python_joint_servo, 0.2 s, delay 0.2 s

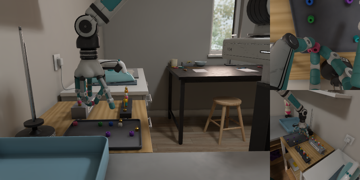R joints 4 52 82 0 46 -29, 685 -40 103, 1 0 -100, 90 43 1, 12, tips 0 -14 146, 95 -31 142, 9 12 146, -8 11 146, -93 -30 143. Torso joints 748. Base. Camera 632 669 313, -14 -96 -24, -99 15 -2
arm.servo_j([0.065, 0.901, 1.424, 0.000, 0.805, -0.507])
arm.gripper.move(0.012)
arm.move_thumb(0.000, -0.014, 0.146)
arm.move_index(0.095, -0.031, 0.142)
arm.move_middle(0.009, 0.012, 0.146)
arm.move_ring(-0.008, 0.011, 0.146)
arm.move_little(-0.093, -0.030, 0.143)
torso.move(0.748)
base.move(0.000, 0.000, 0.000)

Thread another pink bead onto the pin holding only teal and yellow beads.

arm.servo_j([0.197, 0.764, 1.641, -0.003, 0.738, -0.351])
arm.gripper.move(0.000)
arm.move_thumb(0.000, -0.007, 0.142)
arm.move_index(0.091, -0.029, 0.144)
arm.move_middle(0.005, 0.007, 0.142)
arm.move_ring(-0.004, 0.005, 0.142)
arm.move_little(-0.089, -0.029, 0.145)
